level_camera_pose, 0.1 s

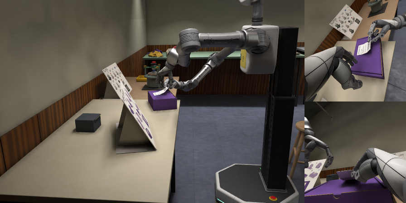R 83 486 2057, -56 30 -77, -66 -73 20, 0, tips 17 44 134, 18 55 135, 7 48 68, -11 47 60. L 82 437 1883, 6 100 -7, 69 -9 -72, 60, tips 12 -13 134, 25 -89 135, 6 -89 135, -12 -89 131. Base. Camera 1385, -1 28 96, 100 3 0
R521621764444530423434427520000t500500500i500500500m500500500r500500500 L521609721506600493569491428060t500500500i500500500m500500500r500500500 B500500500

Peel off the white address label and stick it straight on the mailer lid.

Rt503511497i502488495 L519610724506600493569491428060
